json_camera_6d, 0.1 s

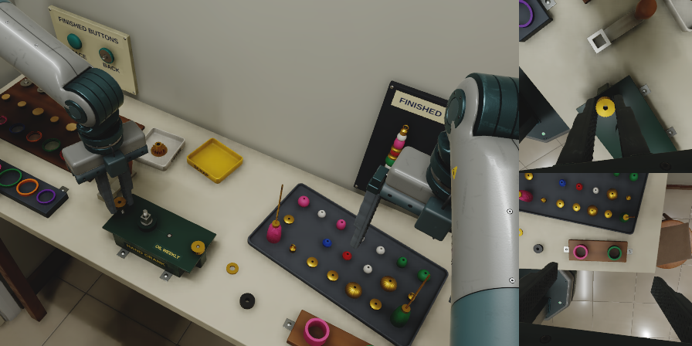R 192 118 617, -7 65 75, 83 46 -31, 128. L -269 55 910, -7 65 76, 79 -43 44, 24. Camera 822, 7 -65 -76
{"right": {"position": [0.192, 0.118, 0.617], "rotation": [0.551, -0.604, 0.576, 0.831, 0.458, -0.314], "gripper": 0.128}, "left": {"position": [-0.269, 0.055, 0.910], "rotation": [-0.609, -0.628, 0.485, 0.790, -0.427, 0.440], "gripper": 0.024}}

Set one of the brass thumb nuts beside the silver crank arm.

{"right": {"position": [0.191, 0.118, 0.616], "rotation": [0.551, -0.605, 0.575, 0.832, 0.458, -0.315], "gripper": 0.128}, "left": {"position": [-0.303, 0.055, 0.905], "rotation": [-0.149, -0.756, 0.637, 0.986, -0.067, 0.151], "gripper": 0.000}}
